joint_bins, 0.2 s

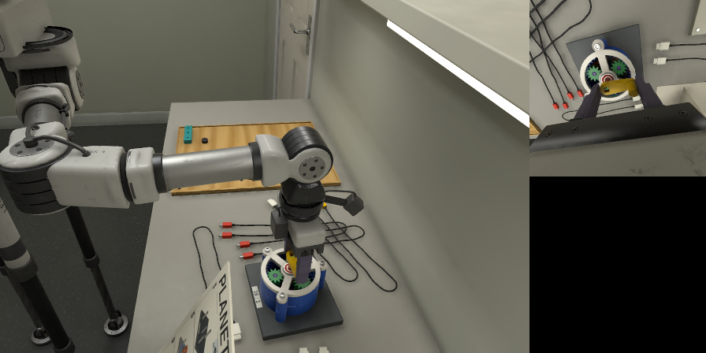R joints 79 93 -88 84 -88 92 -2, 706 -354 123, 1 -1 -100, 12 -99 1, 59. Torso joints 632. Base. Camera 587 -802 641, 11 80 -59, 99 -12 2

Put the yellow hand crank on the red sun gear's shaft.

127 127 127 128 127 127 128 114 128 128 128 128
